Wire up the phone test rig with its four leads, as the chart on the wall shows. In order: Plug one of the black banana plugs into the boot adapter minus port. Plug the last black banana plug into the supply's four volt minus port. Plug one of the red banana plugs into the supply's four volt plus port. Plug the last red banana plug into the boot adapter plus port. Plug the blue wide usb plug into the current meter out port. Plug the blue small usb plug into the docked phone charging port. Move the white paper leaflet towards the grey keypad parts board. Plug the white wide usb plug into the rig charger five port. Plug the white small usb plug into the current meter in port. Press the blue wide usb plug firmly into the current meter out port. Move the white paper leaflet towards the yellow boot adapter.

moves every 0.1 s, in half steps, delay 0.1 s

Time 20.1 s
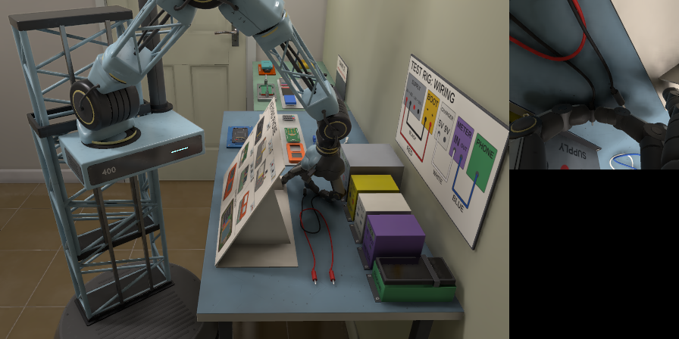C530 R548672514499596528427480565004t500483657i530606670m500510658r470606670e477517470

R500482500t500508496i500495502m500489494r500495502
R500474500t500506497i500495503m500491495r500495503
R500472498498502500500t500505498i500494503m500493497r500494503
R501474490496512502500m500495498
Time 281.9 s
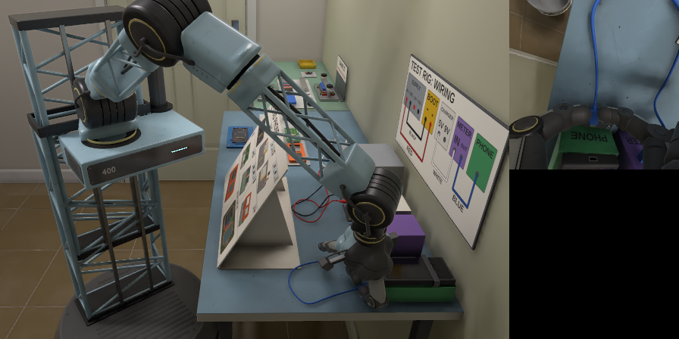C530 R557672419508597521470482594008t500484657i530624658m500515660r470624658e464536436

Ri500493506r500492506
Ri500492506r500492506
Ri500493505r500492506
Ri500494504r500493505
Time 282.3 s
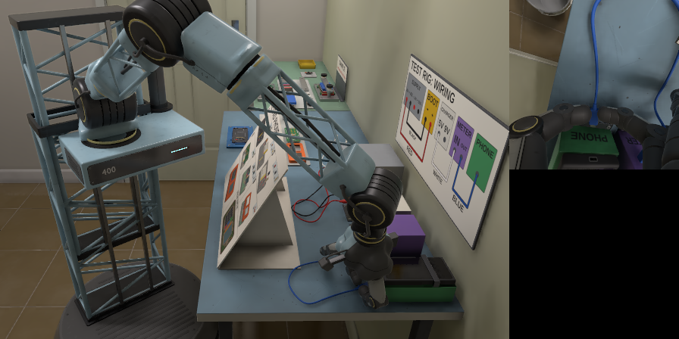C530 R557672418508597521470482594007t500484657i530615665m500515660r470616664e464536436

Rt500502499i500495503r500494504
hold
R498498500
R498492502
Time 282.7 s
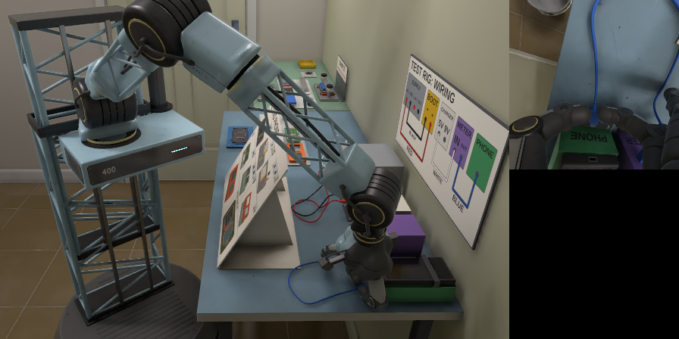C530 R557672419508597521470482594007t500484657i530608669m500515660r470610668e464536436

R495484505
R497478512
R496474514498500500500t500503499i500497502m500495498r500496502
R498474514494502501500t500504498i500494504m500494497r500494504
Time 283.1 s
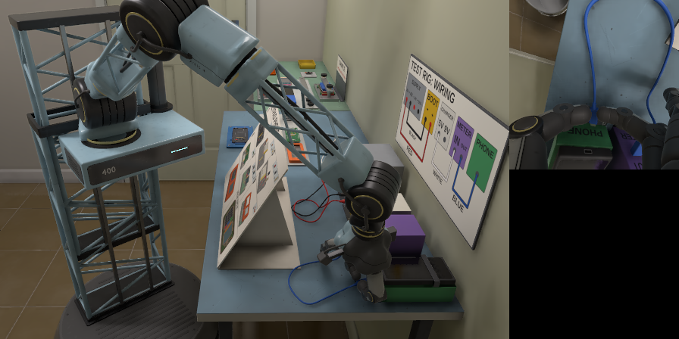C530 R556669420508597521470482594006t500484657i530608669m500514660r470608669e463534437

R499478508490504503500i500492504m500493497r500492504
R502482502486504502500t500505498i500493504r500492504
R502486498484504502500i500495503r500494503
R500488500483504504500i500495502r500495502
